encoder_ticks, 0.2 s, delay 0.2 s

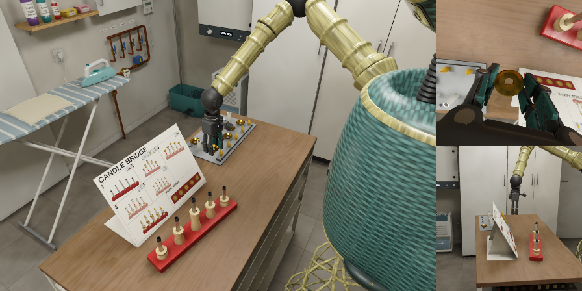R joints 122 28 36 111 -72 -48 73, 686 -140 183, 1 -1 -100, 18 98 -1, 47. Torso joints 804. Base. Camera 142 716 947, 42 -69 -60, -86 -51 -1
3436,2364,2463,3313,1234,1498,2884,47,804,0,0,2048

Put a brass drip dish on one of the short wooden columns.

3446,2279,2513,3342,1251,1503,2994,38,804,0,0,2048
